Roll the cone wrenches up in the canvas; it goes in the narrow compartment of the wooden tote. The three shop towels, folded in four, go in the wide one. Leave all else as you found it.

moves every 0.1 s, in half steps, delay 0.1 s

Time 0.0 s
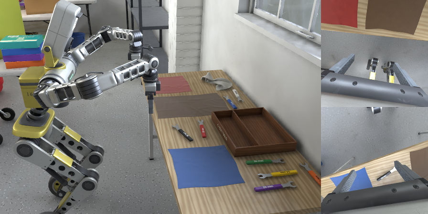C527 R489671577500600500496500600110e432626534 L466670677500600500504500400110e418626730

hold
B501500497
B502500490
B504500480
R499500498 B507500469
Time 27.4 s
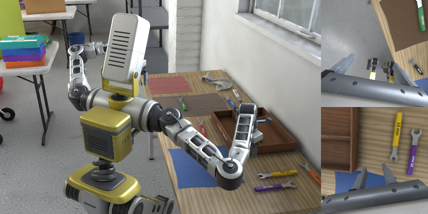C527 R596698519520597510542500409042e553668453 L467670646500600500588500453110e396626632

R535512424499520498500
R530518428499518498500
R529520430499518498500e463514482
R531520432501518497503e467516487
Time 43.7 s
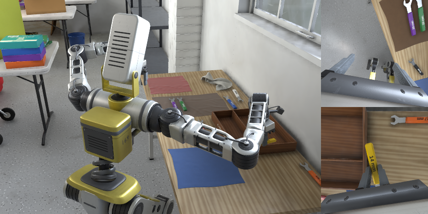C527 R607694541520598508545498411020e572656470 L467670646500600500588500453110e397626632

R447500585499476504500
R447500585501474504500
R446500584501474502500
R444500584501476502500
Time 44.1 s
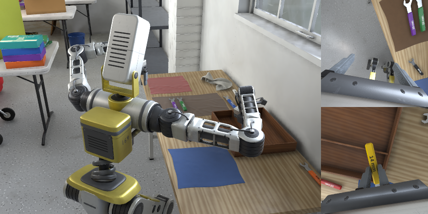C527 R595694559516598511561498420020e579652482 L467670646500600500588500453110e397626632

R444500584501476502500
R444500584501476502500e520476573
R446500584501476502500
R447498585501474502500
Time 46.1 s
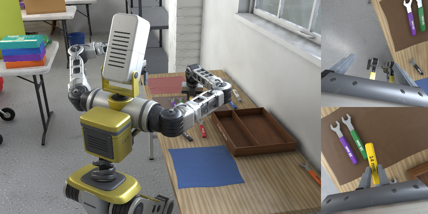C527 R539700646499597523600501496020e563647565 L467670646500600500588500453110e397626632

R452516574504478499500
R453516573504478499500
R457516570506480498500
R467520554504486499500
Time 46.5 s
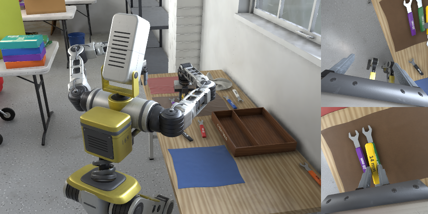C527 R529704661496597524599501512020e546650577 L467670646500600500588500453110e397626632

R477524534504490499500
R489528518
R498526507
R502518499
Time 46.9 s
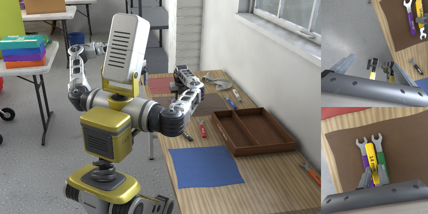C527 R526710666496597526599500517020e539654581 L467670646500600500588500453110e397626632

hold
R500500500
hold
R500500500
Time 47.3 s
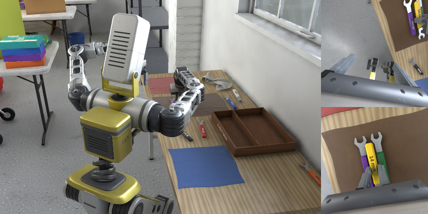C527 R526711666496597526599500516020e540654581 L467670646500600500588500453110e396626632

R502506499
R501510497
R501508497
R500504500500500500510
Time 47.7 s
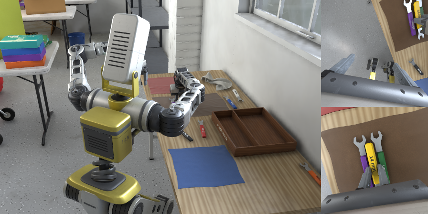C527 R526712666496596526599500516020e540655581 L467670646500600500588500453110e396626632

R500500500500500500507
hold
R500500500
hold
hold
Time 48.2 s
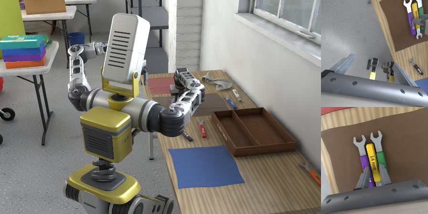C527 R526712666496596526599500516027e540655581 L467670646500600500588500453110e396626632

R501474497
R507450489498500501504
R527448466
R544466440500500500505
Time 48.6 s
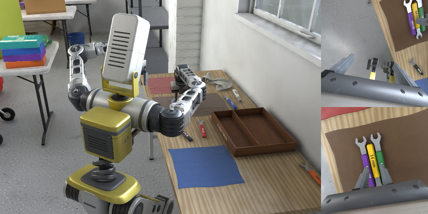C527 R528705663496597525599500516031e545651578 L466670646500600500588500453110e396626632

R559478425500500500500
R561482419498500501504
R563482418
R563480418498498501504
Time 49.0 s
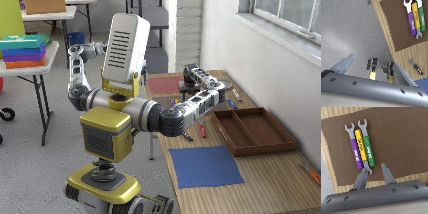C527 R541700646496597525599500516040e565648563 L467670646500600500588500453110e396626632

R561482419e562484422
R561484419498500501505
R563486418
R563488418497500499504
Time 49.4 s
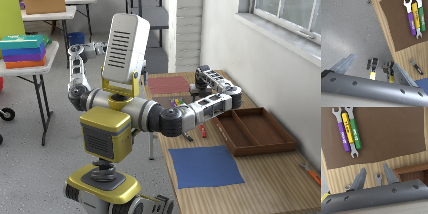C527 R554696629496597525599500517049e577646546 L467670646500600500588500453110e396626632

R563492418
R561494420498498501505
R563496420
R563500418498500501504
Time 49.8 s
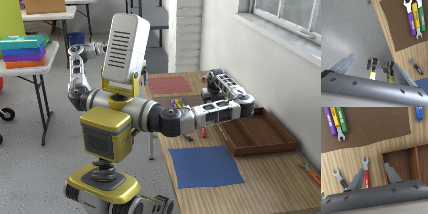C527 R567695612496597524598500518058e584647527 L467670646500600500588500453110e396626632

R563502418
R561500419497500499505
R563500418
R563500420500500500504
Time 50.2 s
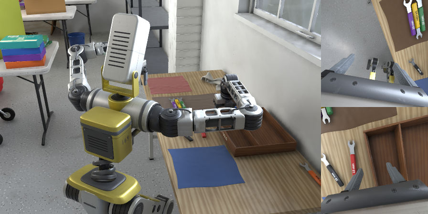C527 R581695594496597523598499518067e585649509 L467670646500600500588500453110e396626632

R563500420
R563500418498500501505
R563502418
R563500420497500499504
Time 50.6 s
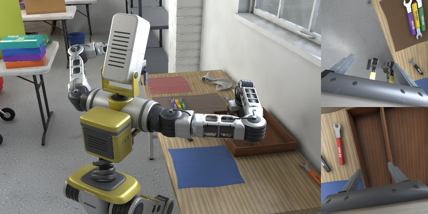C527 R594695576496597523598500518076e583651493 L467670646500600500588500453110e396626632

R563500420
R563500418498498501505
R563500418
R563500420499500498504
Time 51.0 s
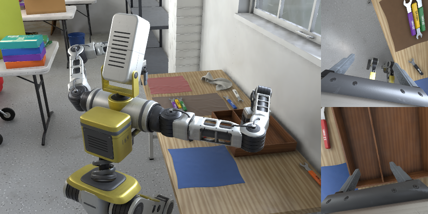C527 R608695559495597522598500519085e579652482 L467670646500600500588500453110e396626632

R563500420
R563500418497500499504
R561502420
R558502424498500501504
